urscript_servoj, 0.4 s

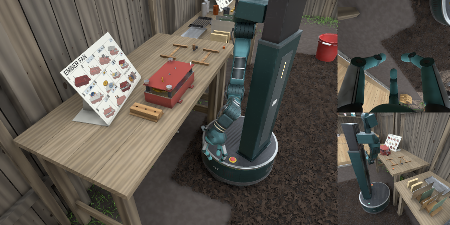R joints -120 35 78 -31 -86 -112, -158 504 617, -19 14 -97, -63 -78 2, 41, tips 0 -29 152, 25 14 152, -25 14 152. Torso joints 397. Base. Camera -592 1151 1543, 59 -50 -64, -68 -73 -6
servoj([-2.0889, 0.6144, 1.3573, -0.5498, -1.4993, -1.9470])
rq_move(184)
set_thumb([0.000, -0.029, 0.152])
set_index([0.025, 0.014, 0.152])
set_middle([-0.025, 0.014, 0.152])
set_torso([0.397])
set_base([0.000, 0.000, 0.0000])

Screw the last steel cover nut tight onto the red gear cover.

servoj([-2.0890, 0.6197, 1.3691, -0.5494, -1.5142, -1.9559])
set_middle([-0.025, 0.015, 0.152])
set_torso([0.367])
